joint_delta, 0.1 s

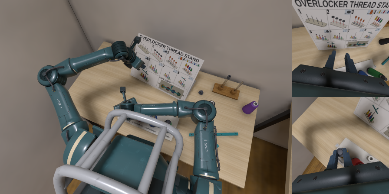R joints 93 -13 -93 100 -120 72 69, 324 233 166, 36 42 -83, 77 -64 1, 17. L joints 113 55 -100 105 -87 70 26, 528 220 271, 43 -19 -88, -41 -91 0, 29. Torso joints 374. Base. Camera 70 -53 963, 38 22 -90, 41 -91 -5

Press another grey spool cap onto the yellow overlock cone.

R494499493499492496503484 B500500500
